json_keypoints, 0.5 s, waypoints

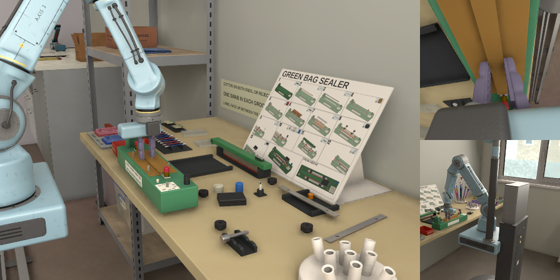R 426 44 71, 1 0 -100, -100 1 -1, 17. Base. Camera 79 -977 417, 44 85 -28, 89 -46 0
{"arm": {"points": [424.9, 43.1, 190.6, 444.3, 43.4, 70.7, 407.1, 43.8, 70.4]}, "base": [0.0, 0.0, 0.000]}

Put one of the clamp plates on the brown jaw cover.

{"arm": {"points": [425.8, 42.7, 191.5, 452.7, 43.0, 71.7, 400.5, 43.5, 71.4]}}
